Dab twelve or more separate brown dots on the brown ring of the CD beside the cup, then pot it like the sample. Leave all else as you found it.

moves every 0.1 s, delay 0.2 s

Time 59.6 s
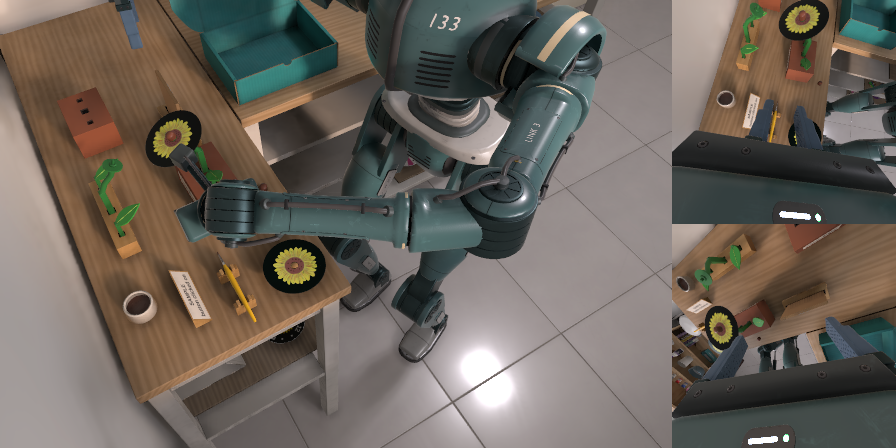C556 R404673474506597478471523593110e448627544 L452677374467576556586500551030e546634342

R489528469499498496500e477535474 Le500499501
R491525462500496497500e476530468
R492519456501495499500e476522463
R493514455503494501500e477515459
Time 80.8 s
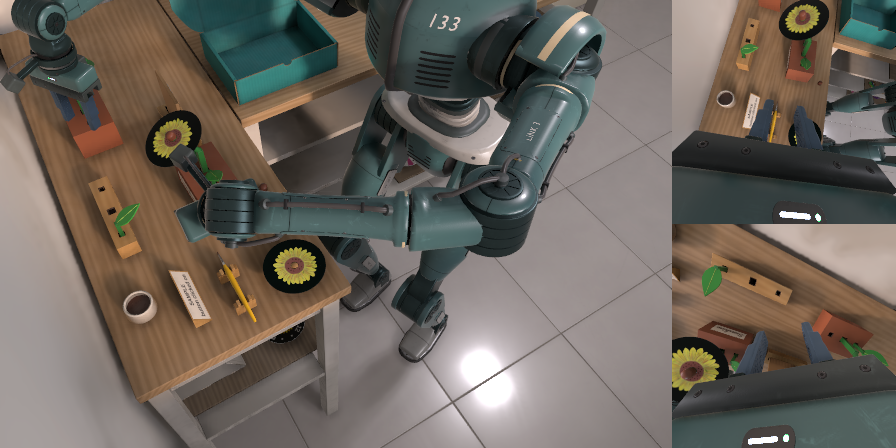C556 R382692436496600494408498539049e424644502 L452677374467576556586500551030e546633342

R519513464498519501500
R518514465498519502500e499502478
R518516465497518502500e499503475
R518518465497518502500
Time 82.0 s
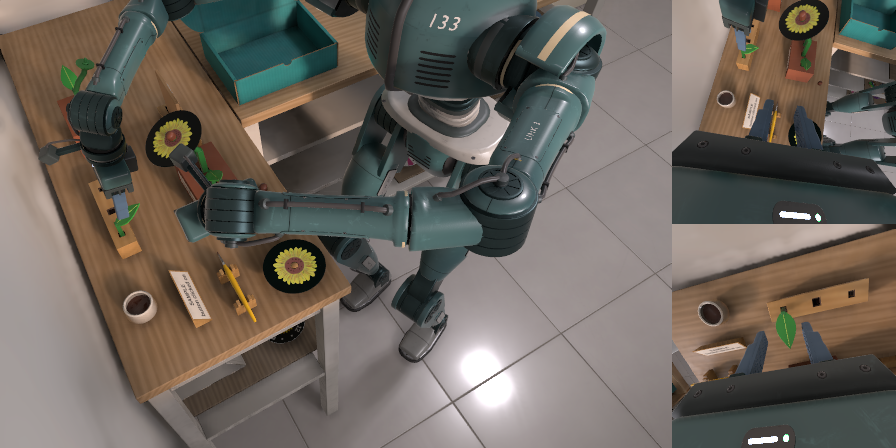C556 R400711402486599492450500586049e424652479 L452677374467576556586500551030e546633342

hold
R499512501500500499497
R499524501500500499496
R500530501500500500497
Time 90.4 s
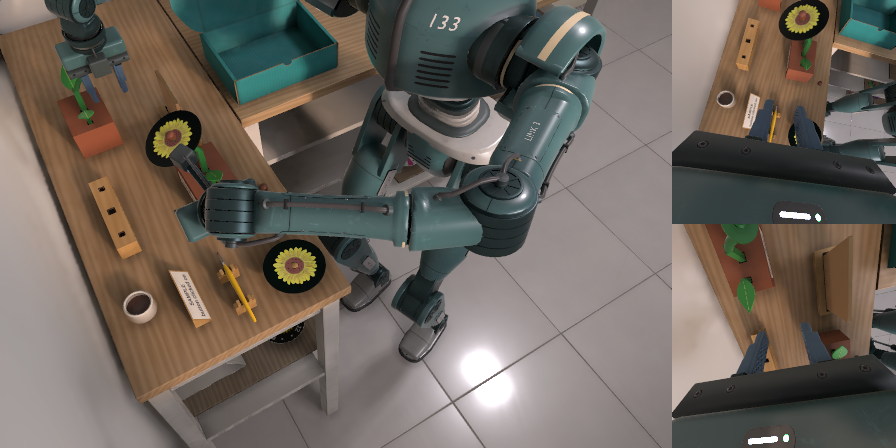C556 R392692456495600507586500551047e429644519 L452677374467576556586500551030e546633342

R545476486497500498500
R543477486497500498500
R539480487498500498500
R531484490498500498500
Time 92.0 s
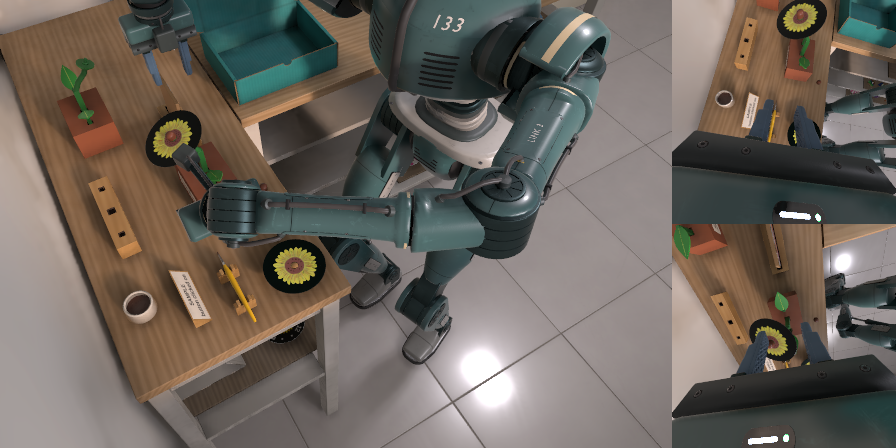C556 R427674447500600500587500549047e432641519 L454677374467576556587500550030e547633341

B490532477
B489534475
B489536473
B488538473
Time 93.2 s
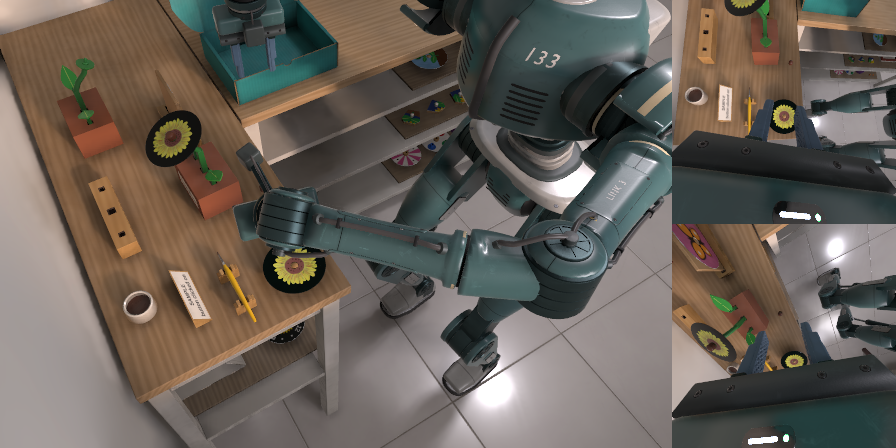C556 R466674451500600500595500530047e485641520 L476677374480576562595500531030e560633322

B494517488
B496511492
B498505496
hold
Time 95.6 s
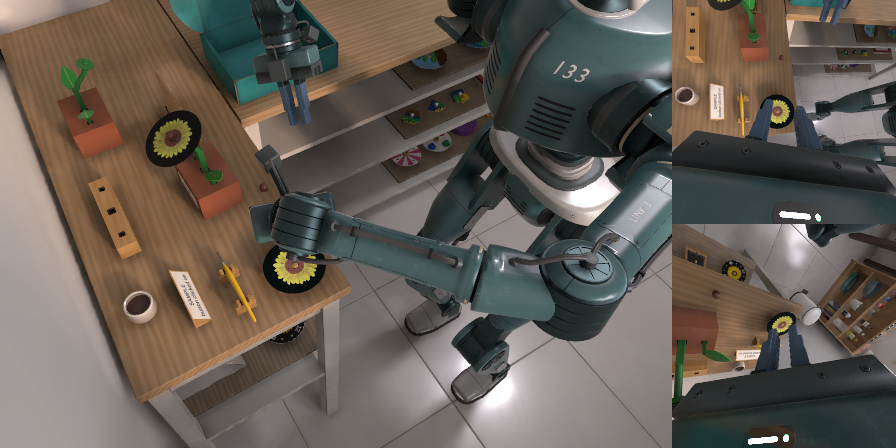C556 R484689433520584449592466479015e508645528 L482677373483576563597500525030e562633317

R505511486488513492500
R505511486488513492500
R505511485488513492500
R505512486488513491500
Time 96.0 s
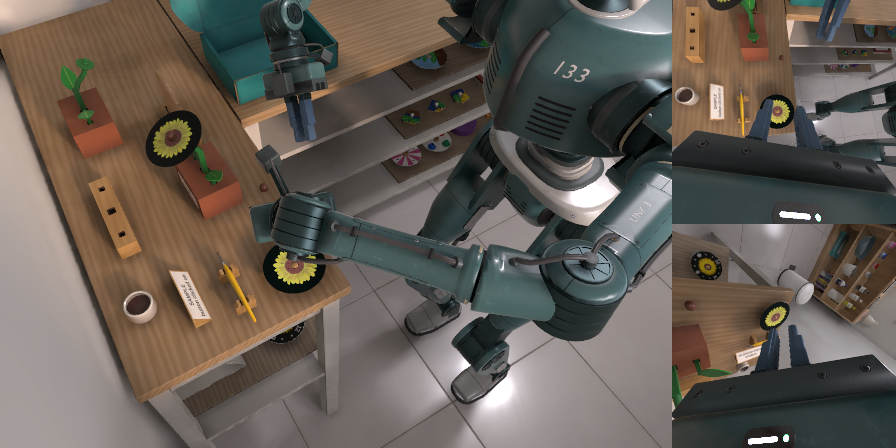C556 R486695426518570431580449469015e511646531 L482677373483576563597500525030e562633317

R505511486489513491500
R505511486489513492500
R504511486488513492500
R504511487488513492500
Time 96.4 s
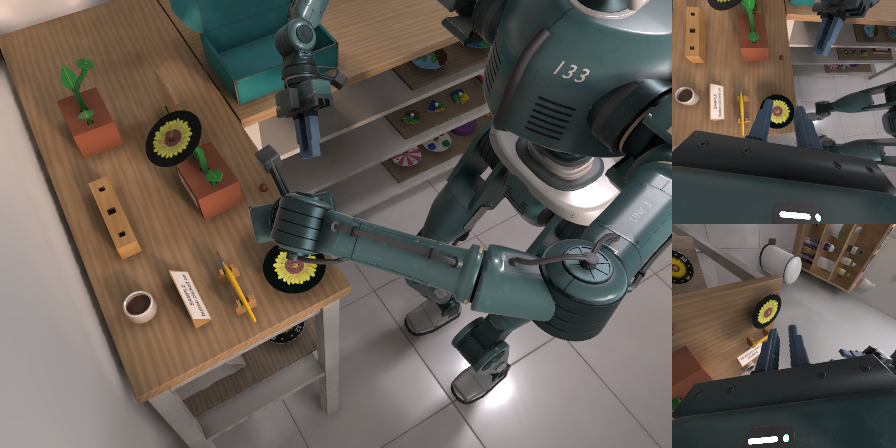C556 R489700420512556418566434465015e512647531 L482677373483576563597500525030e562633317

R503511488489512492500
R503509490491510493500
R502508492493508495500
R502506492495507496500
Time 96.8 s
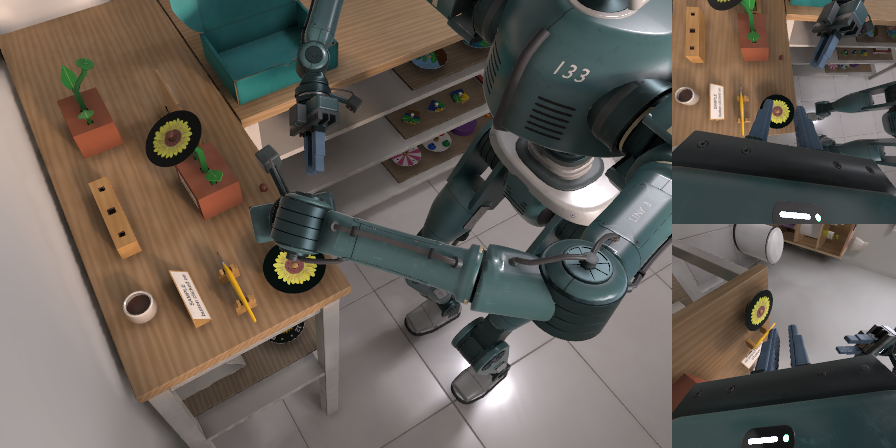C556 R490705415502541409551421466015e511651530 L482677373483576563597500525030e562633317

R502506492494507496500
R502507491492508495500
R502510491491511493500
R502511489490513492500
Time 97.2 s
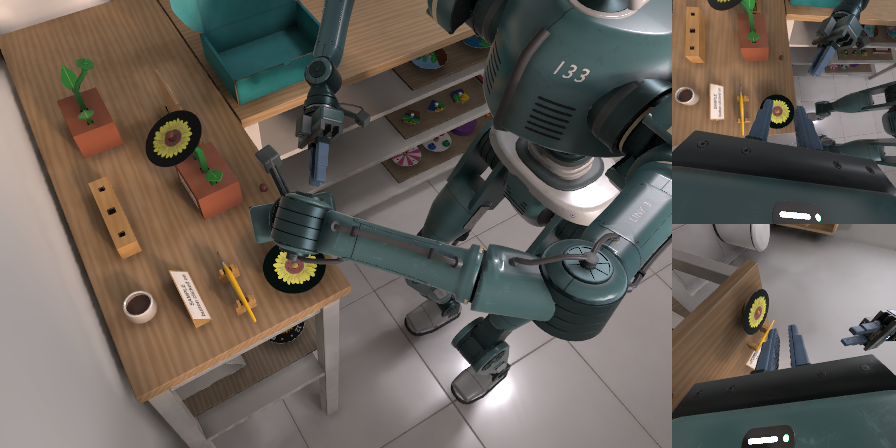C556 R491707411494532406542415468015e513660530 L482677373483576563597500525030e562633317

R502512488489513492500
R502512488488513492500
R502512488488513492500
R503513488489513491500
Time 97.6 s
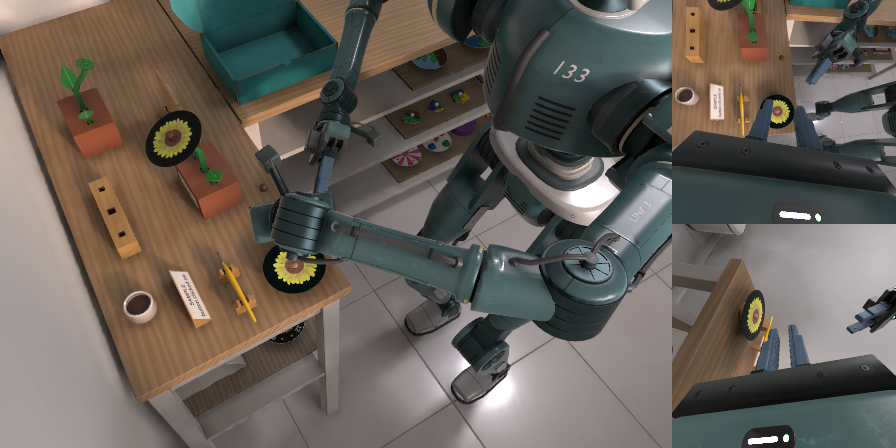C556 R492712407481520404527407475015e525680529 L482677373483576563597500525030e562633317

R502512488489513491500e553544473
R502513488489513492500
R502514489489513492500
R501512490491510494500
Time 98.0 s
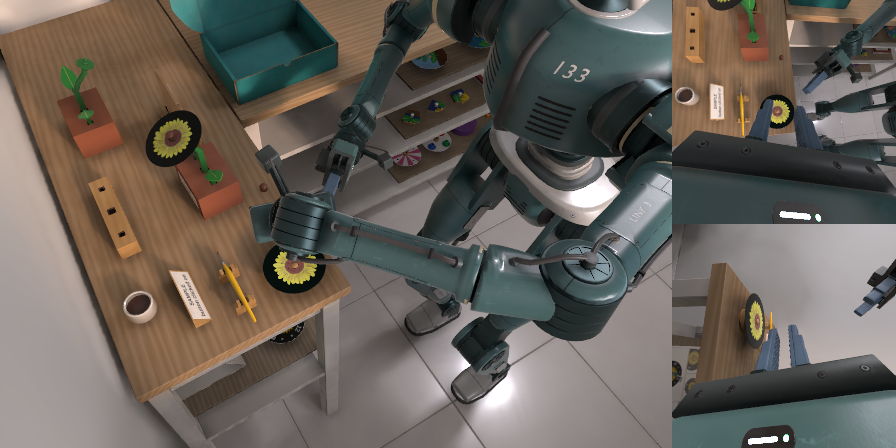C556 R493717403467509406513402485015e544699520 L482677373483576563597500525030e562633317

R500509491494507495500
R499505494497504497500
hold
R500501500
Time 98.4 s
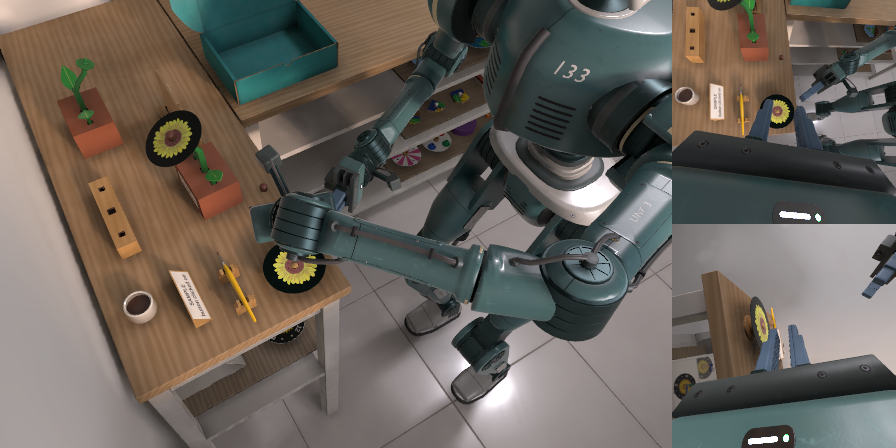C556 R493722399453501412502400498015e563710507 L482677373483576563597500525030e562633317

hold
R500501500
R499510499
R497522497500500501500
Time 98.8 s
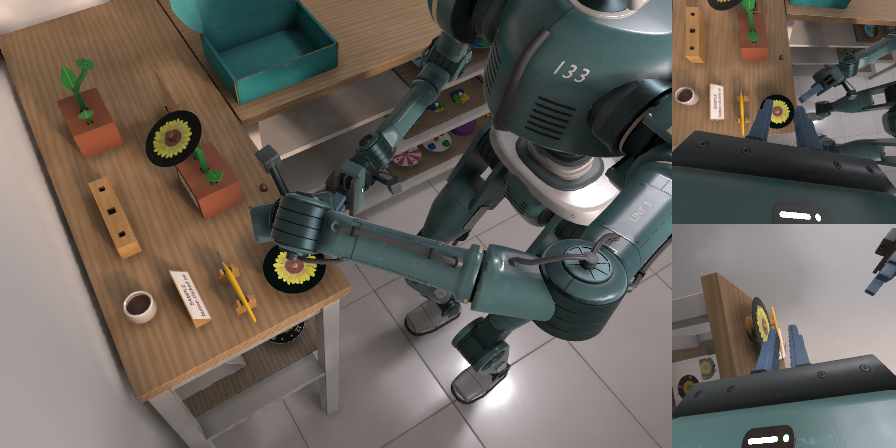C556 R493723398451500413500400500015e564711506 L482677373483576563597500525030e562633317

R494527492
R491525486
R488516482
R489507481
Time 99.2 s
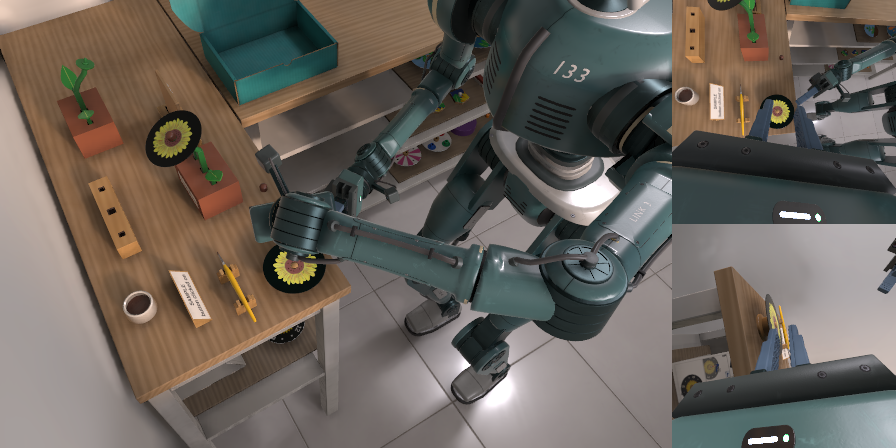C556 R492729397451500413500400500015e566713500 L482677373483576563597500525030e562633317

R492501487
hold
hold
R501500500500500500486
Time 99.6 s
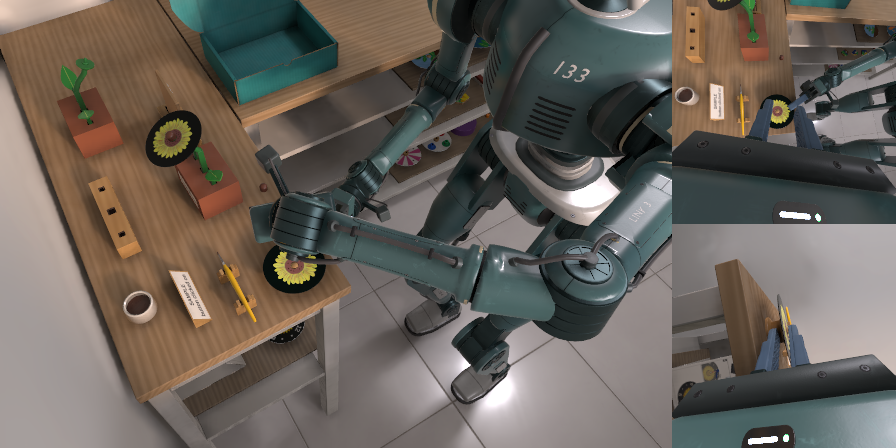C556 R488734389451500413501400500015e562716493 L482677373483576563597500526030e562633317

hold
R500500500
hold
hold
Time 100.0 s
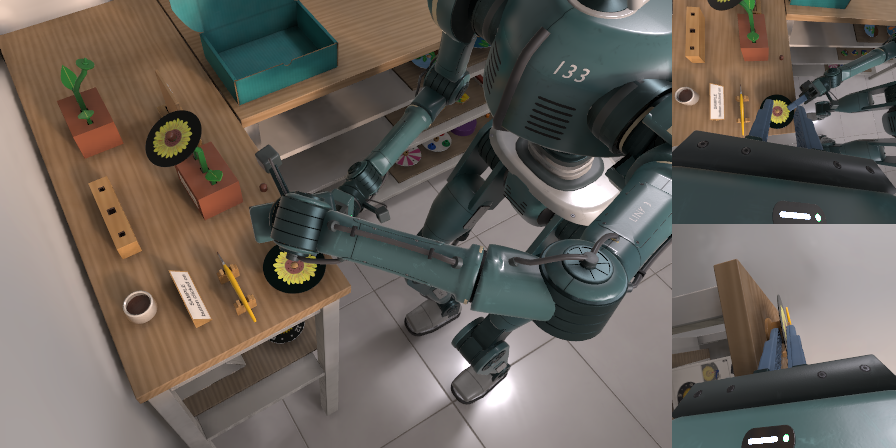C556 R488735389451500413501400500005e562716492 L482677373483576563597500525030e562633317

hold
hold
hold
R500501500500500500514
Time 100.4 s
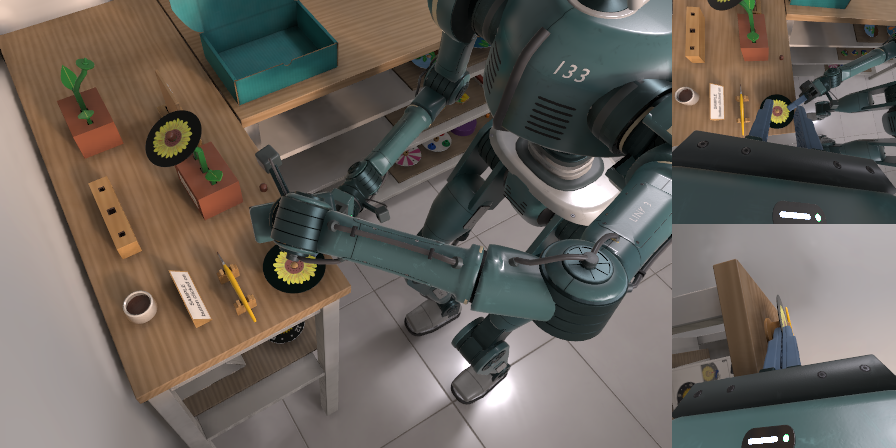C556 R488734389451500413501400500000e562716493 L482677373483576563597500525030e562633317

hold
hold
R500499500
R502499504
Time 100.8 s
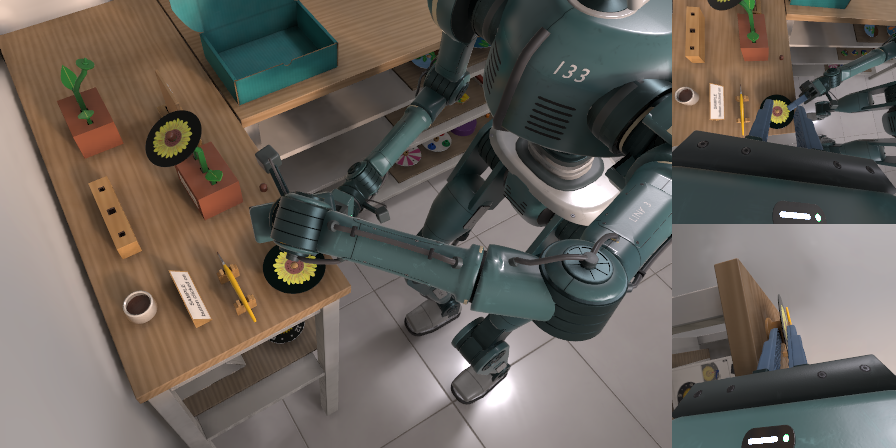C556 R488735389451500413501400500014e563716492 L482677373483576563597500525030e562633317

R507500512
R510499519500502500500
R507494523500507500500
R503491521500511500500
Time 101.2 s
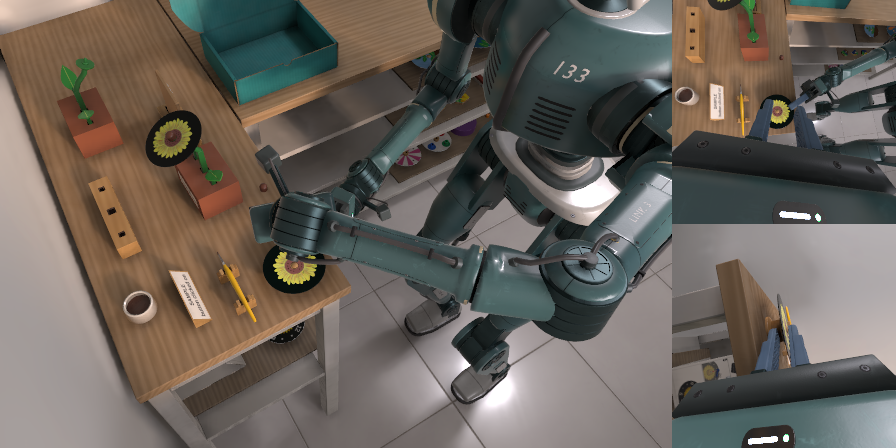C556 R489735391451500413501400500014e564716494 L482677373483576563597500525030e562633317

R500491515500511500500
R499494509505508506500
R499497504517504522500
R499499502528501536500
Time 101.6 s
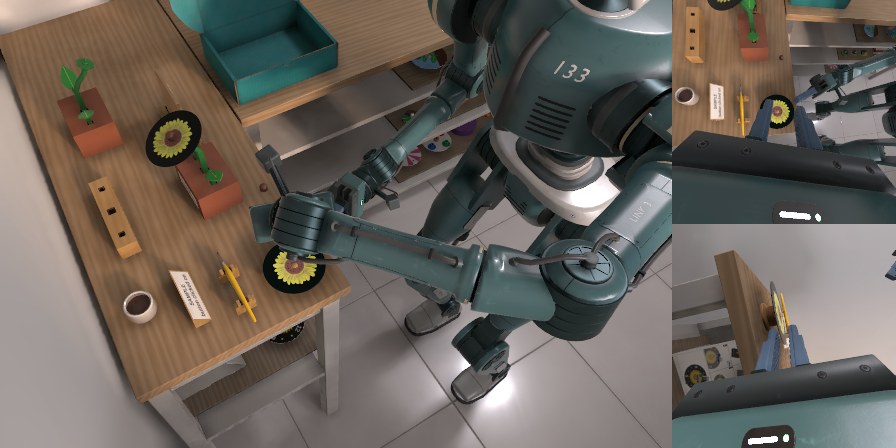C556 R491732400440500420500400500014e576714495 L482677373483576563597500525030e562633317

R500500500533500542500
R500500500534500542500
R500501500535501542500
R500500500534500542500
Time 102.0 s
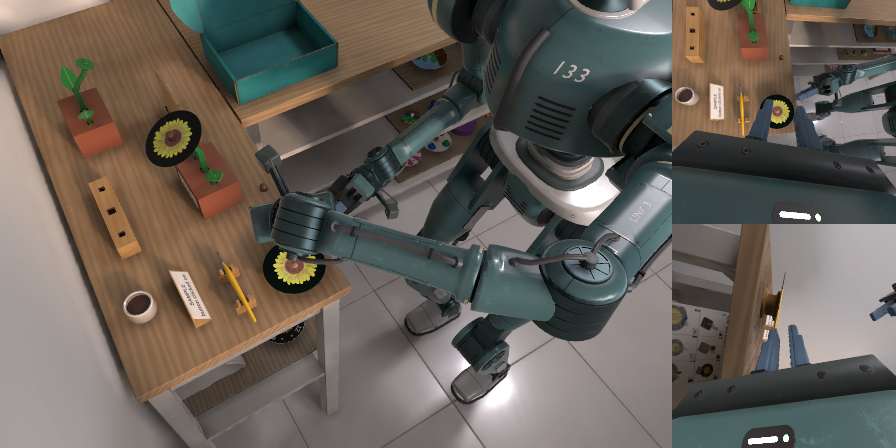C556 R491731401438500422541415467014e582714490 L482677373483576563597500525030e562633317

R500500499534500542500
R500500500534500542500e506500489
R500500500534500543500e501500498
R500500500534500543500e499500501
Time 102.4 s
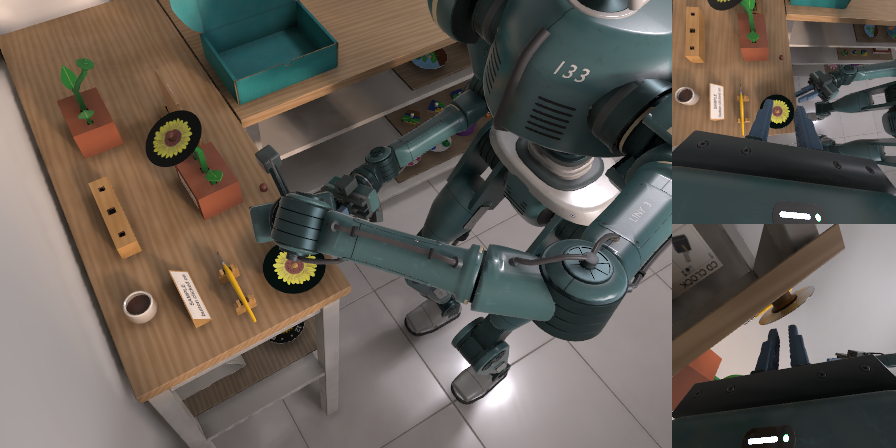C556 R491731401438500422576477439014e587713482 L482677373483576563597500525030e562633317

R500500500534500542500e500500499
R500500500535500542500e500500501
R500500500535500543500e499500501
R500500500534500543500e500500500
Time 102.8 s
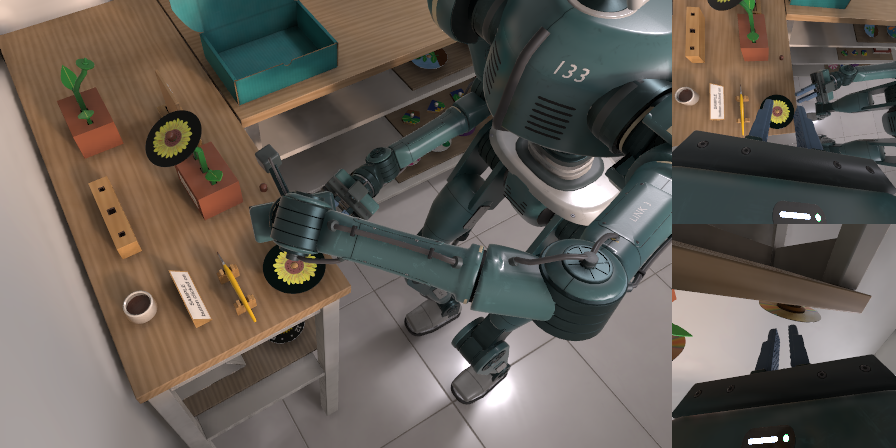C556 R491731401437500422567552447014e588713482 L482677373483576563597500525030e562633317

R500500500534500542500e500500499
R500500500529500536500e501500498
R500500500517500521500
hold
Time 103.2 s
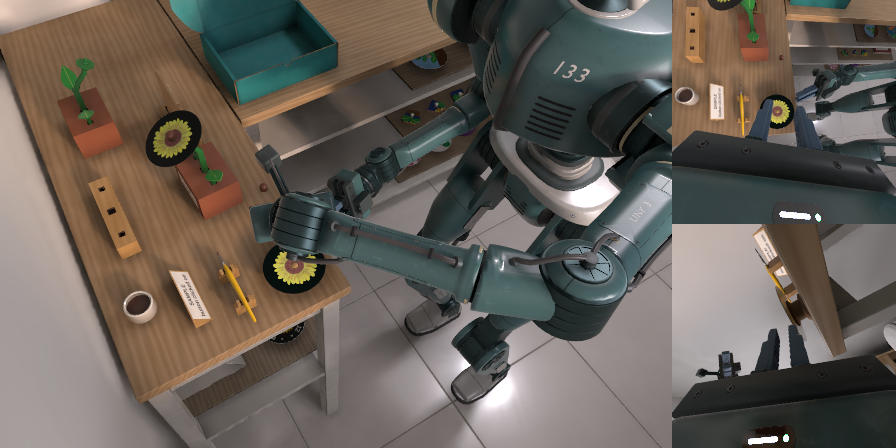C556 R491731401438500422525595479014e588713482 L482677373483576563597500525030e562633317

hold
R496506495e493503499
R492511490e487505496
R488509486e484507493
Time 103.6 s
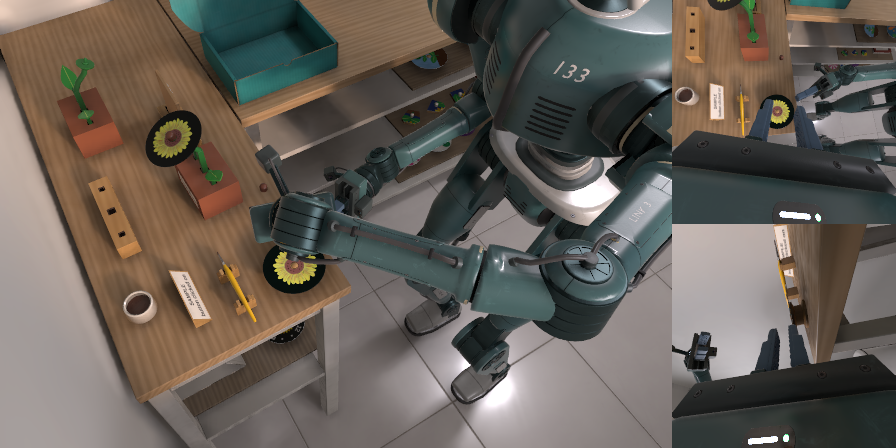C556 R491731401438500422499600500014e588713481 L482677373483576563597500525030e562633317

R486504484
R487501484
R490500487e485504496
R494500492e490502501
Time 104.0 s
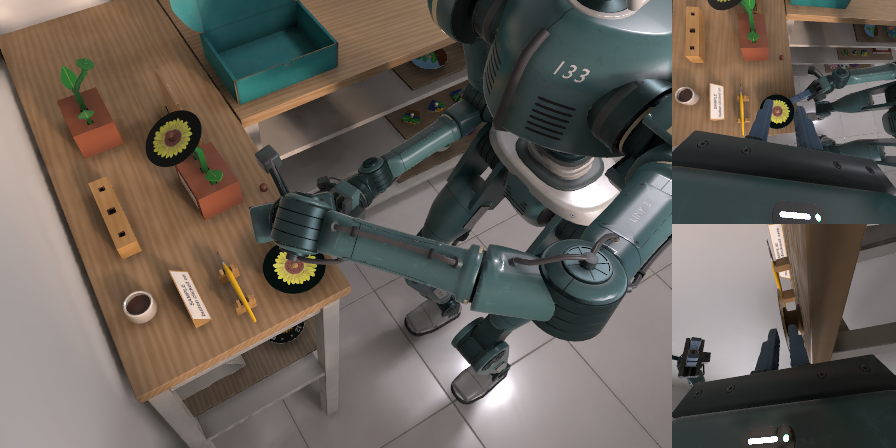C556 R486734396438500422500600500014e582716478 L482677373483576563597500526030e562633317

hold
hold
R501501501500500499486
hold
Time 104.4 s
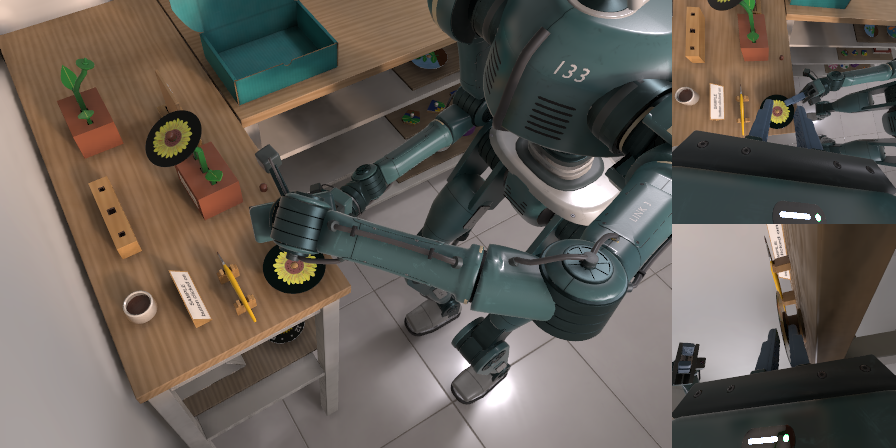C556 R483734392438500422500600500014e578717477 L482677373483576563597500525030e562633317

R500500500
hold
hold
hold
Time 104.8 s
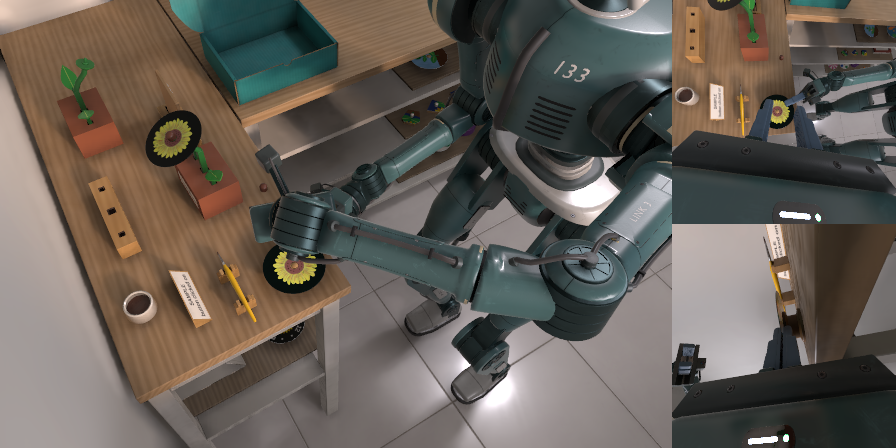C556 R484734392438500422501600500001e578717477 L482677373483576563597500525030e562633317

R500488500
R499475501
R498462502
R497455504499500500500
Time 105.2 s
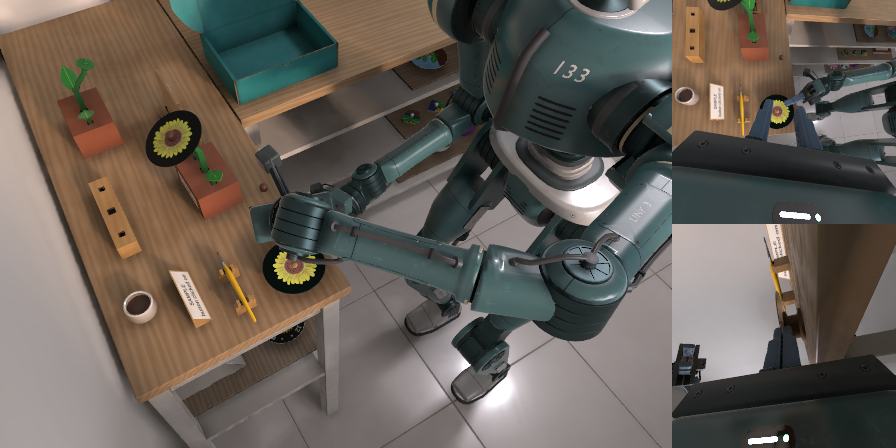C556 R483733392437500422501600500001e577717479 L482677373483576563597500525030e562633317

R494450508498500500500e430483560
R489449512497500498500e433475548
R485451517498500497500e442471538
R481453521497500497500e452468533
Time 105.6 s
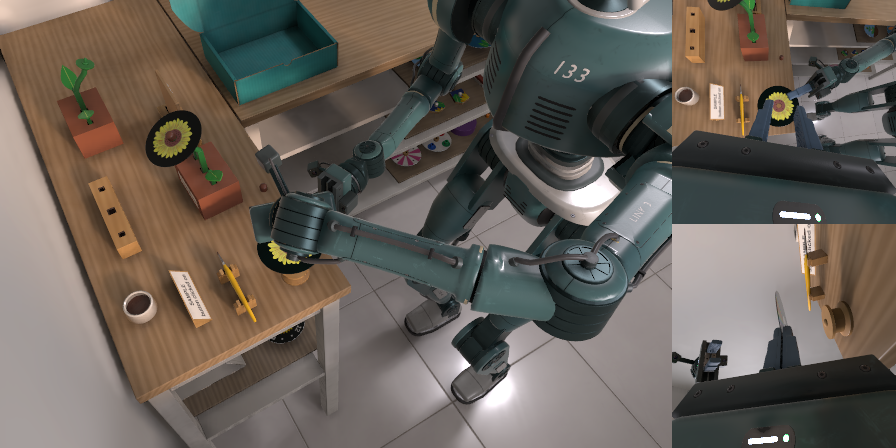C556 R482715394437499422501600499001e555713501 L482677373483576563597500526030e562633317

R476458525496499497500e464467530
R472461528495499497500
R469466532495500496500e478462529
R467471534495500496500e482459529
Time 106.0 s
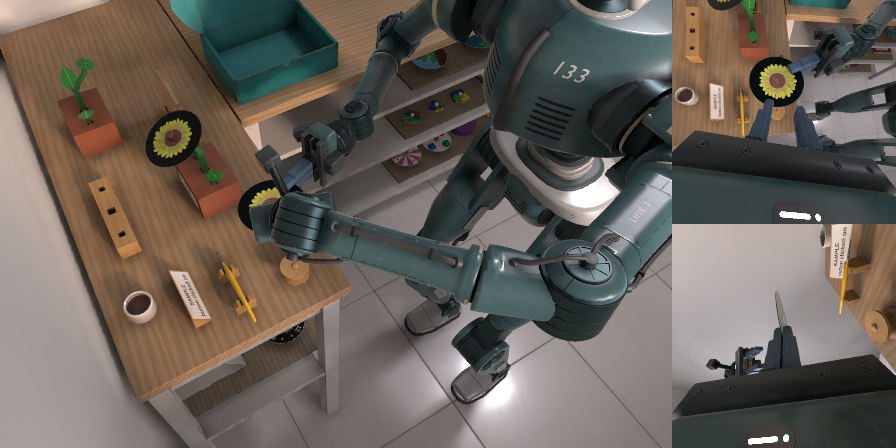C556 R474696402438499422506600495001e534700515 L482677373483576563597500525030e562633317

R465475536495500496500e489463525
R464480537495500495500e498473520
R463483537495501495500e502480515
R461485538496502496500e502484511
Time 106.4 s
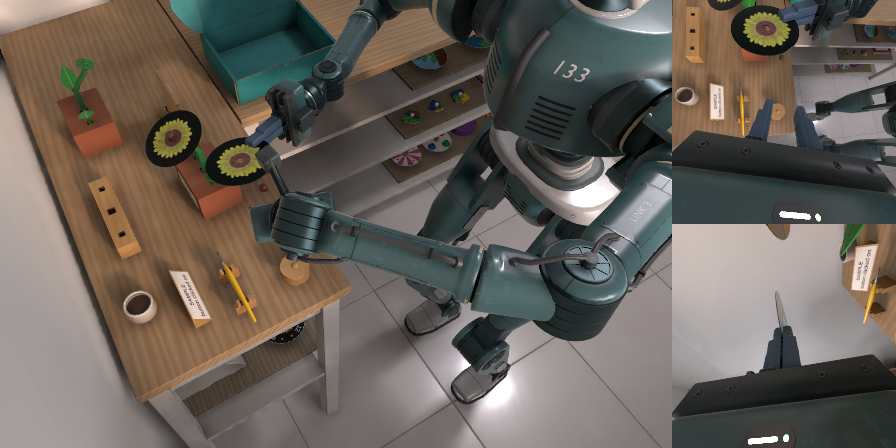C556 R460683416438497421511599488001e527684527 L482677373483576563597500525030e562633317

R460488539498503497500
R460490539500504497500
R459491539501506497500
R458493540502507497500
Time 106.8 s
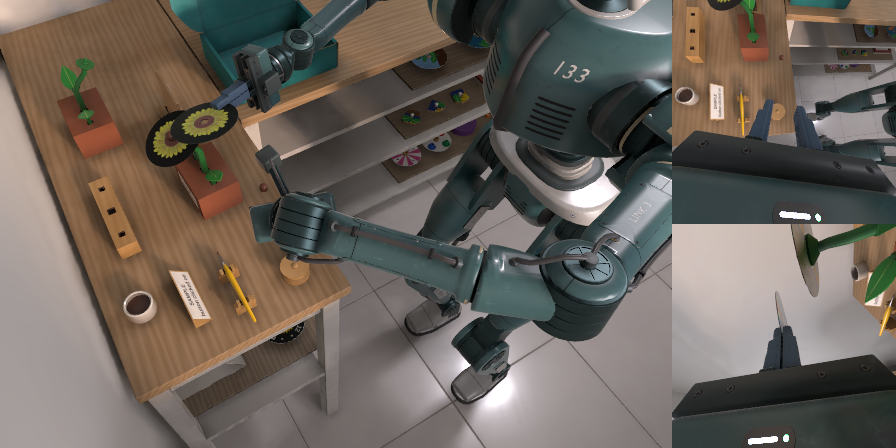C556 R444676431436497423517597482001e527676532 L482677373483576563597500526030e562633317

R457497540504508498500
R457499540505509499500
R457502539507511499500
R457504540508512500500
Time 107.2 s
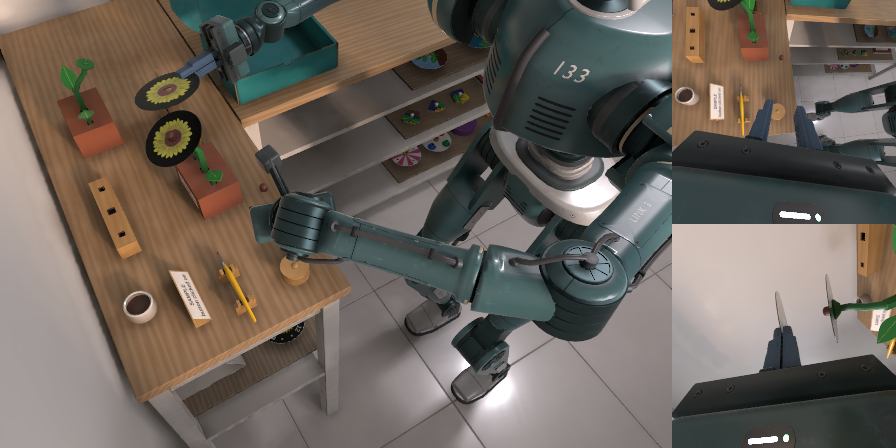C556 R427673448430502429520597484001e524670534 L482677373483576563597500526030e562633317

R457506539510512500500
R458508538510512500500
R462506535510512500500
R468507530509510500500
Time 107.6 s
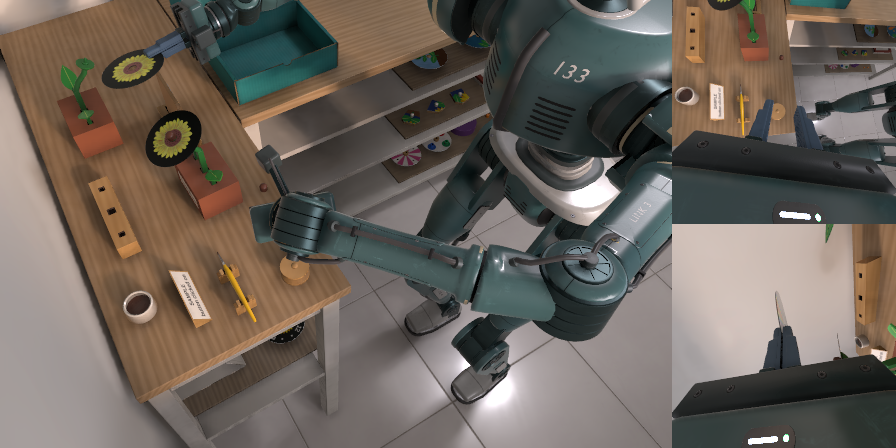C556 R409675464420510441518598492001e518663533 L482677373483576563597500526030e562633317

R471506528508509500500
R472508526507509500500
R471508527507509500500
R471510526507509500500
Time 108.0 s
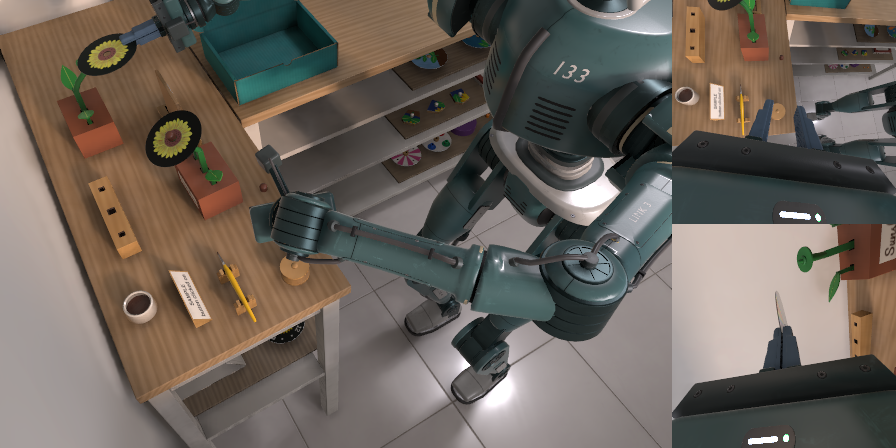C556 R395678477412516455518598502001e511656530 L482677373483576563597500526030e562633317

R475510520506507500500
R481511513505505500500
R490508507503503500500
R496504503
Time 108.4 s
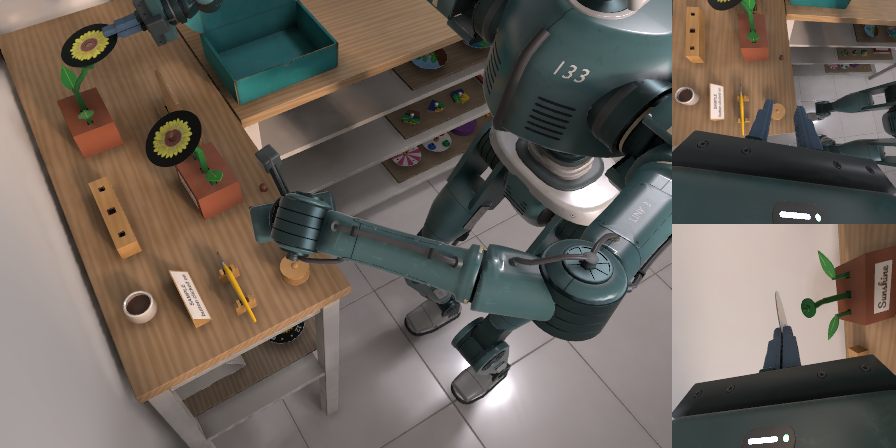C556 R384680486408519467518598508001e505655524 L482677373483576563597500526030e562633317

hold
hold
R497505498499500501500
R495511498
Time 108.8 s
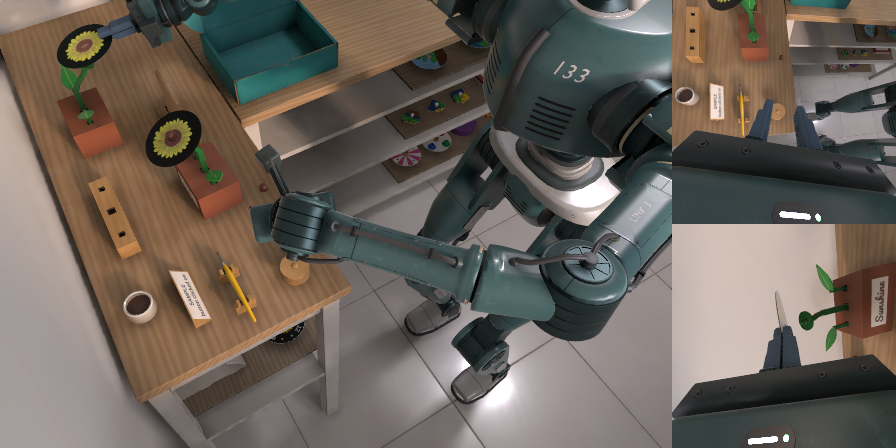C556 R380683489407520471518598511001e503656522 L482677373483576563597500525030e562633317

R495516498
R496511499
R497509498
R498508498499500500500
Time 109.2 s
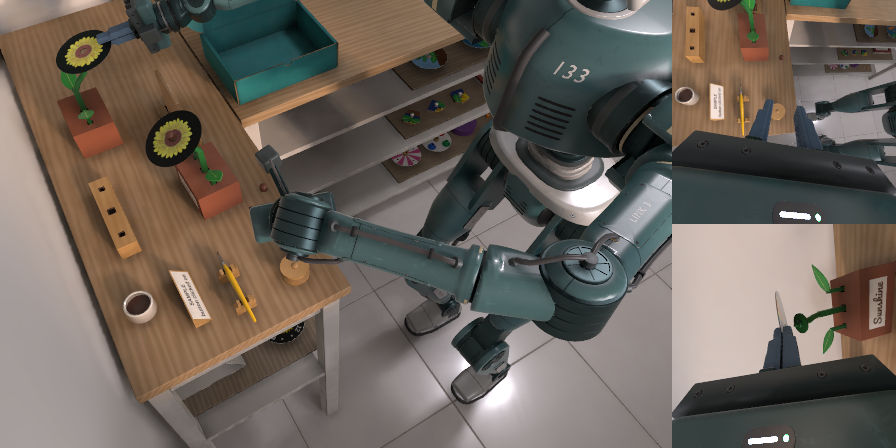C556 R378687488406519470517598510001e502663519 L482677373483576563597500526030e562633317

R498505499
hold
hold
hold
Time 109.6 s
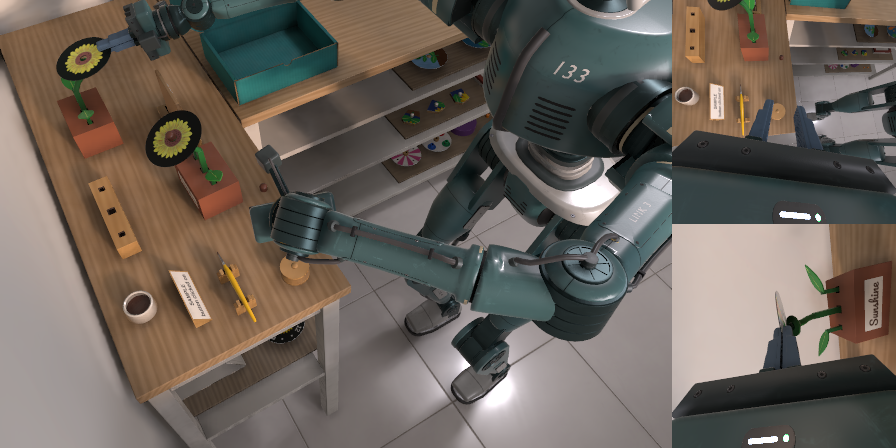C556 R377690487407519470517598509001e502667516 L482677373483576563597500525030e562633317

R500500500500500500540
R500500500500500500540
R500500500500500500540
R500500500500500500540
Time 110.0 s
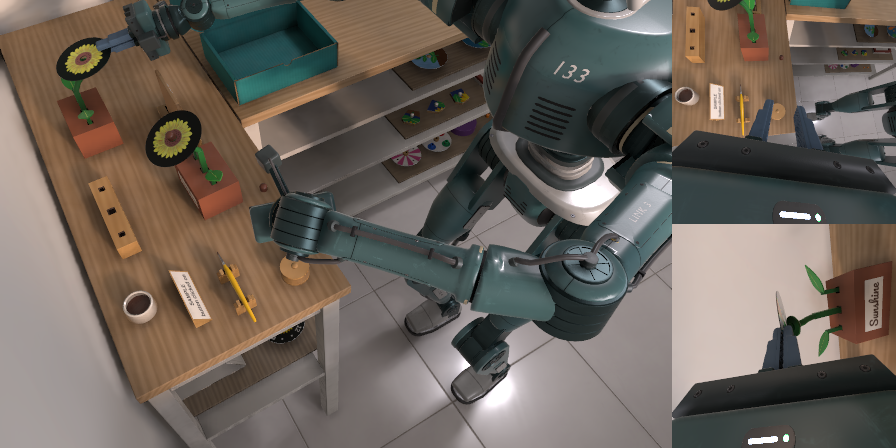C556 R377690487406519470517598509007e502667516 L482677373483576563597500525030e562633317

R500500500500500500540
R500500500500500500540
R500500500500500500540
R500500500500500500540
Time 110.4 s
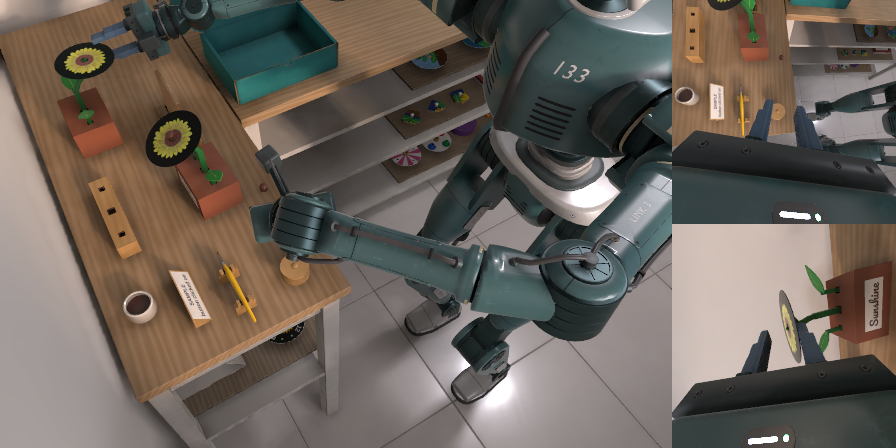C556 R377690488406519470517598509043e502667516 L482677373483576563597500525030e562633317

R500500500500500500540
R500500500500500500534
hold
hold
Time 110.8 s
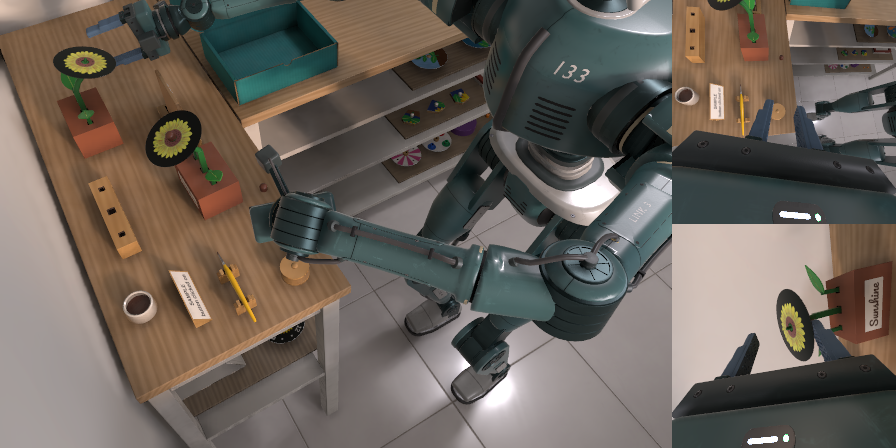C556 R377690488406519470517598509079e502667516 L482677373483576563597500525030e562633317

hold
hold
hold
hold
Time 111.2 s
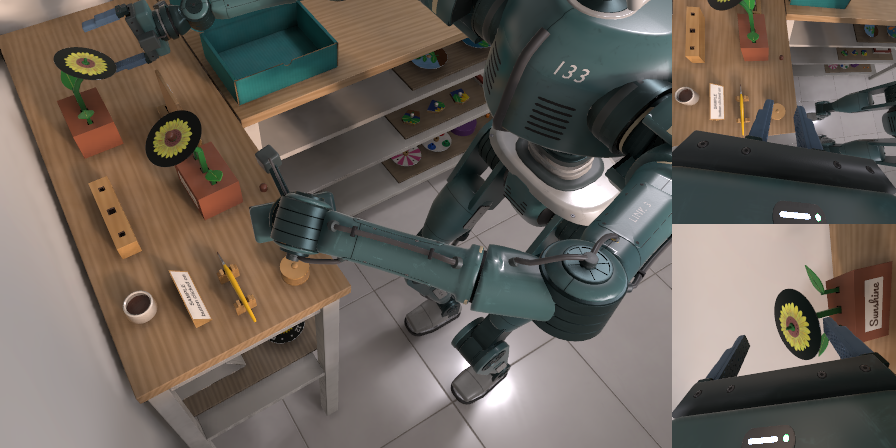C556 R377690488406519470517598509104e502667516 L482677373483576563597500525030e562633317

R511498503
R522496506501499500460
R529494505503497499460
R530492499506494497460
